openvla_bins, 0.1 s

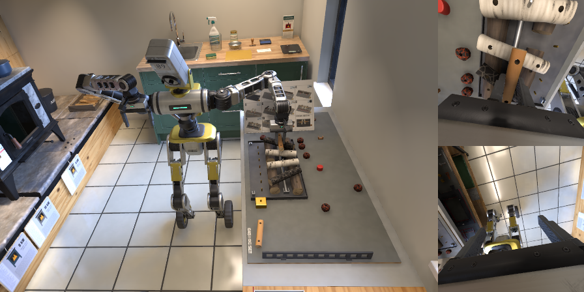R -372 -105 1365, 9 80 60, -99 4 9, 110. L 321 -24 1526, 8 80 60, -100 3 9, 25. Base. Camera 1037, -9 -80 -60

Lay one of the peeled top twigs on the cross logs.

128 128 128 128 128 128 255 128 131 130 128 128 128 1 128 128 128
